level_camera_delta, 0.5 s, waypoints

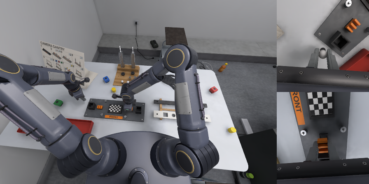R -59 724 316, 0 100 0, 9 1 100, 23. L -389 689 380, 0 100 0, 50 0 -86, 19. Base. Head 0 58. Camera 787, 0 85 53, 100 0 0

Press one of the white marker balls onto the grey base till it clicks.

R500511501500500500487 L500500500500500500490 B500500500 E500499
